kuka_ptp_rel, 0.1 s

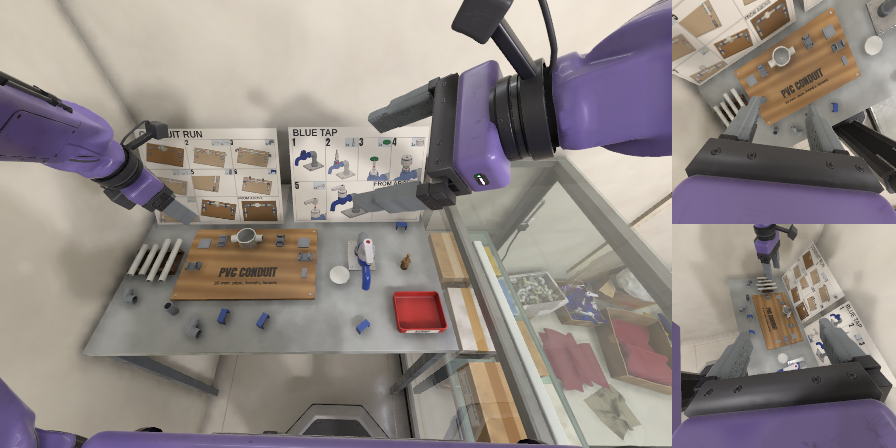R joints 143 61 83 128 111 59 -32, 370 -38 496, 37 73 -58, 91 -17 37, 94. L joints 164 -10 -25 115 55 -55 109, 486 333 285, 29 -12 -95, -62 -78 -9, 64. Torso joints 828. Base. Camera 126 1 677, 64 2 -77, 2 -100 0

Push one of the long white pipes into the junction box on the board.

R: PTP_REL {A1 0.04, A2 0.04, A3 0.01, A4 0.09, A5 -0.02, A6 -0.01, A7 0.07}
L: PTP_REL {A1 -2.39, A2 4.97, A3 -0.57, A4 -1.20, A5 1.86, A6 3.40, A7 -3.34}
L: GRIP(46.2)
